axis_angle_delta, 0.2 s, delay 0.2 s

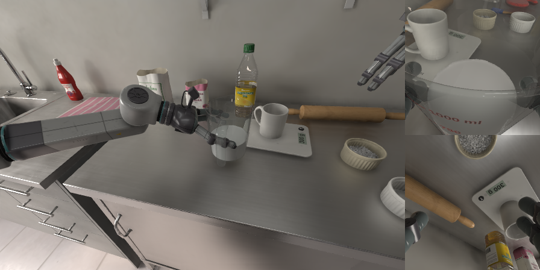R 750 -264 233, 18 19 -97, -73 68 0, 97, tips 0 -58 145, 12 57 147, -12 57 147. L 632 84 120, 28 -87 -41, -95 -31 1, 105, tips 0 61 146, 12 -62 147, -12 -59 147. Camera 249 26 398, 76 25 -60, 26 -96 -8

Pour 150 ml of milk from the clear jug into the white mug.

right position: -0.9 -7.7 2.4; rotation: -0.81 0.59 -0.01 0.2; gripper: 9.8; thumb: 0.0 0.0 0.0; index: 0.0 0.0 0.0; middle: 0.0 0.0 0.0
left position: -0.2 -8.6 0.6; rotation: 0.09 0.82 -0.57 12.4; gripper: 9.0; thumb: 0.0 -3.7 -0.1; index: 0.0 3.2 0.1; middle: 0.0 2.9 0.0
